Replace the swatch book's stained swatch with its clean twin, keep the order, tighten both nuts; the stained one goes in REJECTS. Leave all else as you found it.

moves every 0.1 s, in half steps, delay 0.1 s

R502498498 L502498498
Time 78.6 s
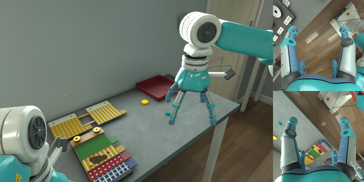C529 R535570354501600500425500434126t500427623i572500623m500572623r428500623e603540360 L462586293500600501575500566126t500573623i573500623m500427623r427500623e477555225

R502492498e496502510 L502492498
R502482498e491506524 L502482498e488504502
R504470498e487504530 L502470498e480502504
R502458498e485496524 L502460496e484490504
R502448496e480488514 L504448498500500502500e488478506
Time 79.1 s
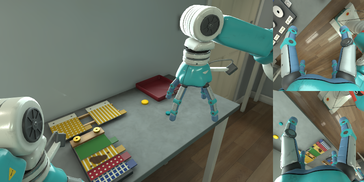C529 R535565354501600500425500434126t500427623i572500623m500572623r428500623e601541364 L462581293500600501575500566126t500573623i573500623m500427623r427500623e475555225

R502444496502500502500e482482506 L504444498e490474508
R502450498e488476500 L500448500e494472508
R502458500e496470498 L500458500e496472504
R502460500e498466494 L502460498e496472502
R500462498e500464492 L502460498e496472502
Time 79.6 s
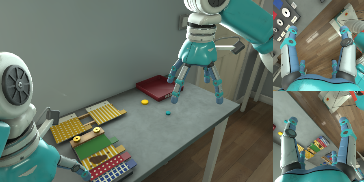C529 R536552354500600501425500434126t500427623i572500623m500572623r428500623e597535366 L463568293499600501575500566126t500573623i573500623m500427623r427500623e473547227

R500460496e500462492 L500460498e496470504
R502458498e500460492 L500460500e496470504
R502458500e502460492 L502458500e496470504
R500460500e500462492 L502460500e496470504
R500460500e500462492 L500460500e498468502
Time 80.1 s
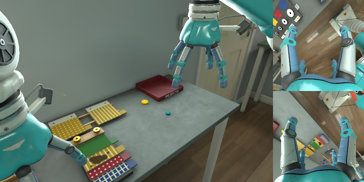C529 R535540354500600501425500434126t500427623i572500623m500572623r428500623e598522363 L463556293499600501575500566126t500573623i573500623m500427623r427500623e472537229

R500464500500500498500e500464496 L500462498e500466500
R500460498e500460494 L502458500e502462500
R500458498e502458496 L502460500e500462500
R502468500e506462504 L500468500e500464496
R500482502498500500500e504476506 L500482500e500476498
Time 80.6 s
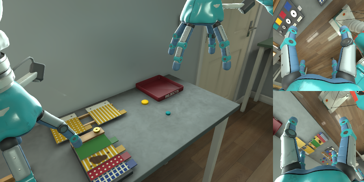C529 R535531354501600501425501434126t500427623i572500623m500572623r428500623e597513361 L463547293499600501575500566126t500573623i573500623m500427623r427500623e472529229

hold
L500498498500500498500
hold
L502494498500500500500
hold
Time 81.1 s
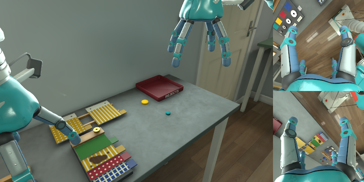C529 R535530354501600500425500434126t500427623i572500623m500572623r428500623e598510362 L462546293500600501575500566126t500573623i573500623m500427623r427500623e472526229

B502500502
B510500510
B522501525
R496500502 L496500500 B535502540
R494500500 B547502551
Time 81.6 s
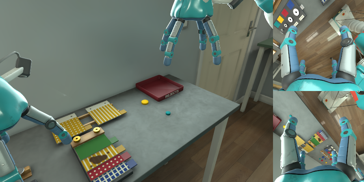C529 R527530356500600500428500430126t500427623i572500623m500572623r428500623e592510366 L458545291499600501572500569126t500573623i573500623m500427623r427500623e470526229

R496498500 B555504558
B558505561
B558507554
B554508541
B546509528
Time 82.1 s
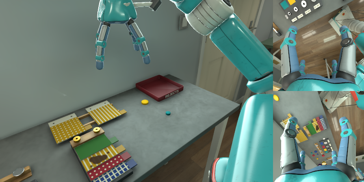C529 R486530357501600500448500414126t500427623i572500623m500572623r428500623e549510382 L436546277500600501552500585126t500573623i573500623m500427623r427500623e464526219

B535510513
R508494498 L506494498 B522512498
L508494498
hold
hold
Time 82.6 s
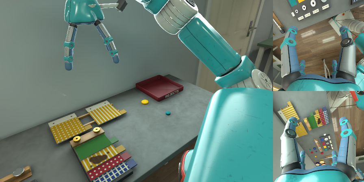C529 R474530360501600500452500412126t500427623i572500623m500572623r428500623e530510389 L427546277500600500548500588126t500573623i573500623m500427623r427500623e457526220

hold
hold
hold
hold
hold
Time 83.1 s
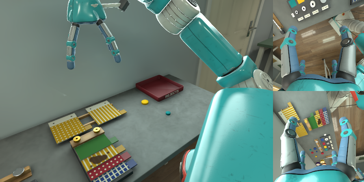C529 R473530359501600500453500412126t500427623i572500623m500572623r428500623e530510388 L426546277500600500548500588126t500573623i573500623m500427623r427500623e458526220

hold
hold
R494516502500518500500t500506500i494500500m500494500r506500500e504498504 B500500500
R486536504500538500500t500512500i488500500m500488500r512500500e504500510
R480558508500558500500t500511500i489500500m500489500r511500500e496510518
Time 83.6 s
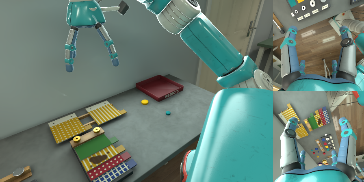C529 R472533359501600500445500417125t500431624i569500624m500569624r431500624e530510388 L427546276500600500547500588126t500573623i573500623m500427623r427500623e458526219

R466578515500574500500t500509499i490500499m500490499r510500499e491518522
R460588519500584500500t500506500i490500500m500490500r510500500
R466586515500586502500t500505500i489500500m500489500r511500500 L502498500
R468586513500586502500t500505500i488500500m500488500r512500500
R466586515500586500500t500506500i489500500m500489500r511500500
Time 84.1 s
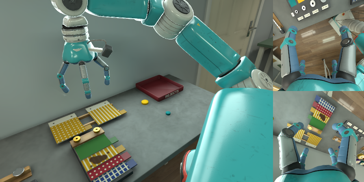C529 R462558364500600500401500483092t500445623i550500623m500550623r450500623e526516394 L427546276499600501547500588126t500573623i573500623m500427623r427500623e458526220

R462588515500586500500t500508500i489500500m500489500r511500500 L500498500
R464588515500586500500t500508500i488500500m500488500r512500500
R466588513500586502500t500509500i488500500m500488500r512500500e476532495
R464586515500586502500t500508500i488500500m500488500r512500500e476532491
R464586515500586502500t500511500i492500500m500492500r507500500e474538489
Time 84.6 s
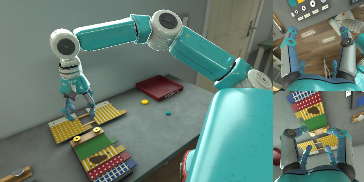C529 R453581367500600500416500554067t500456623i535500624m500535624r465500624e520524395 L426546276500600500547500588126t500573623i573500623m500427623r427500623e458526220

R464586515500586500500t500512500i494500500m500494500r506500500e474544485
R466586515500586500500t500512500i496500500m500496500r504500500
R468578513500582502500t500505499i491500498m500491498r509500498
R480550506500566502500t500517493i472500487m500472487r528500487
R492518502500548502500t500505499i494500498m500494498r506500498
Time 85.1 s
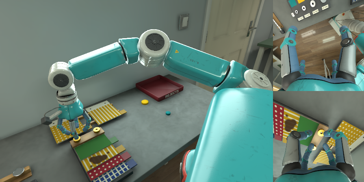C529 R443604372500600500479500598041t500470623i525500623m500525623r475500623e513537390 L426546276500600501547500588126t500573623i573500623m500427623r427500623e458526220

R500500500500526502500t500515495i485500493m500485493r516500493
R502498500500508500500t500495504i515500506m500515506r485500506
hold
R502496500500500500500t500492503
hold
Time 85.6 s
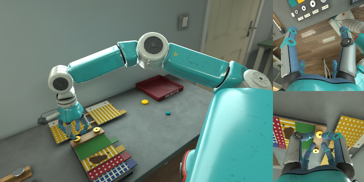C529 R442606372500600500496500600034t500475623i522500622m500522622r478500622e512539390 L426546276500600501547500588126t500573623i573500623m500427623r427500623e458526220

R502496498500502500500t500499500
R502502498500518500500
R500510500500538500500e498500492
R500516502500560500500e498502492 L502496498
R500520500500578500500e496512500
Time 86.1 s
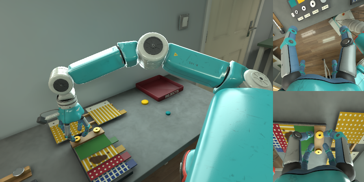C529 R442607372500600500517500599039t500473623i526500623m500526623r473500623e512539389 L426546276500600501547500588126t500573623i573500623m500427623r427500623e458526220

R500522500500588500500e496512498
R500520500500586502500
R500514500500570502500
R502506500500550500500
R502502500500526500500
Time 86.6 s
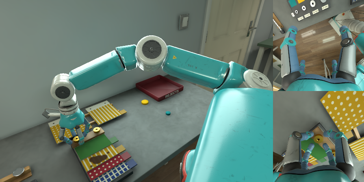C529 R442613372500600500578500563040t500473623i526500623m500526623r473500623e511541388 L426546276500600501547500588126t500573623i573500623m500427623r427500623e458526220

hold
hold
R502496500500500500500
hold
R502500500
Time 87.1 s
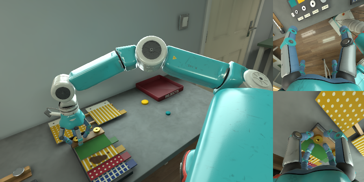C529 R442613372500600500582500557040t500473623i526500623m500526623r473500623e511541388 L426546276500600501547500588126t500573623i573500623m500427623r427500623e458526220

R502504498
R502506498
R502496500
hold
hold
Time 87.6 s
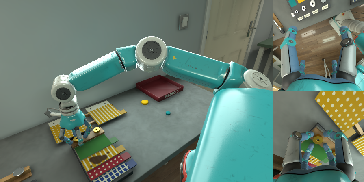C529 R442614372500600500582500557040t500473623i526500623m500527623r473500623e511541388 L426546276500600501547500588126t500573623i573500623m500427623r427500623e458526220

hold
hold
hold
R498498498
R496498496498500500500
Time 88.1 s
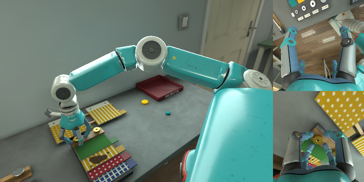C529 R442614372500600500582500557040t500473623i526500623m500527623r473500623e510541388 L426546276500600501547500588126t500573623i573500623m500427623r427500623e458526220

R498498496
R500500498
hold
hold
R500496498t500505500i495500500m500495500r505500500
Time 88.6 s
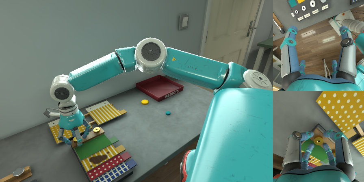C529 R441614372500600499582500557040t500473623i526500623m500527623r473500623e510542388 L427546276499600501547500588126t500573623i573500623m500427623r427500623e458526220

R500494498
R502494500t500505500i495500500m500495500r505500500
R502494500t500505500i495500500m500495500r505500500
Rt500505500i495500500m500495500r505500500
Rt500505500i495500500m500495500r505500500
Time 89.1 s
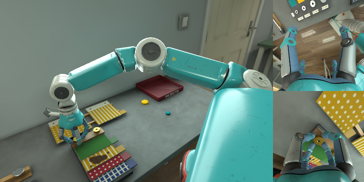C529 R441613372500600499582500557027t500480623i521500623m500521623r479500623e510542387 L426546276500600501547500588126t500573623i573500623m500427623r427500623e458526220

Rt500505500i494500500m500495500r506500500
R502498500500498500500t500500499i499500500m500499500r506500500
R502500500500494500500t500504498i493500497m500493497r506500497
R502502500500488500500t500510495i484500492m500484492r514500492
R502502500502478500500t500516492i476500486m500477487r521500487
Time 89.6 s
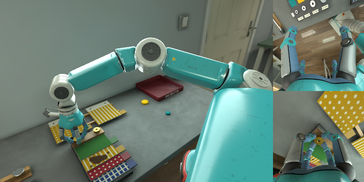C529 R441613372500600499580500560022t500483623i518500624m500519624r483500624e510542388 L426546276500600501547500588126t500573623i573500623m500427623r427500623e458526220

R502502500502468500500t500514492i478500487m500479488r520500488
R502500500500452500500t500515492i477500487m500477487r521500488
R502500500500436500500r521500488
R502500500500416500500e500506506
R502500500500400500500
